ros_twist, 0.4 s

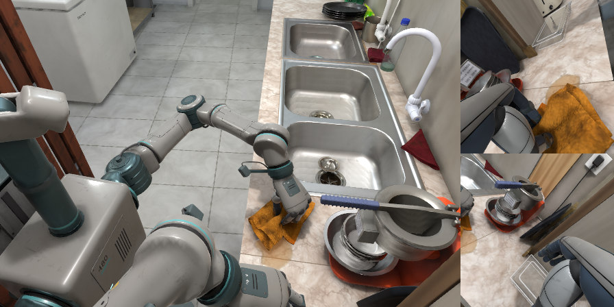R 460 -87 212, -1 -1 -100, 97 24 -1, 93, tips 15 -10 122, 21 103 119, 4 105 123, -13 105 119, -28 102 98. L 500 200 28, 0 -1 -100, -72 70 0, 7, tips 19 -26 121, 21 -48 119, 4 -47 123, -13 -48 120, -27 -50 106. Camera 454 -269 725, -15 69 -71, 98 22 0

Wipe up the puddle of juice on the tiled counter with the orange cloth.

right_twist: {linear: {x: 0.000, y: 0.000, z: 0.000}, angular: {x: 0.00, y: 0.00, z: 0.00}}
right_gripper: {position: 0.093}
right_thumb: {thumb_x: 0.000, thumb_y: 0.000, thumb_z: 0.000}
right_index: {index_x: 0.000, index_y: 0.000, index_z: 0.000}
right_middle: {middle_x: 0.000, middle_y: 0.000, middle_z: 0.000}
right_ring: {ring_x: 0.000, ring_y: 0.000, ring_z: 0.000}
right_little: {little_x: 0.000, little_y: 0.000, little_z: 0.000}
left_twist: {linear: {x: 0.005, y: -0.084, z: -0.018}, angular: {x: 0.00, y: 0.00, z: 0.00}}
left_gripper: {position: 0.000}
left_thumb: {thumb_x: 0.000, thumb_y: 0.000, thumb_z: 0.000}
left_index: {index_x: 0.000, index_y: 0.000, index_z: 0.000}
left_middle: {middle_x: 0.000, middle_y: 0.000, middle_z: 0.000}
left_ring: {ring_x: 0.000, ring_y: 0.000, ring_z: 0.000}
left_little: {little_x: 0.000, little_y: 0.000, little_z: 0.000}
